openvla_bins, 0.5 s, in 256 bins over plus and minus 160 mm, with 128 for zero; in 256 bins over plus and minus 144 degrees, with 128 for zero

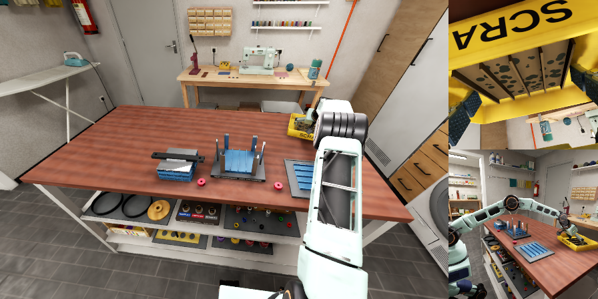R 484 -125 931, 27 18 95, -92 -25 31, 135. Base. Head 6 40. Camera 520, 0 -77 -64

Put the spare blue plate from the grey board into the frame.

127 115 116 128 128 128 255 128 128 128 128 128
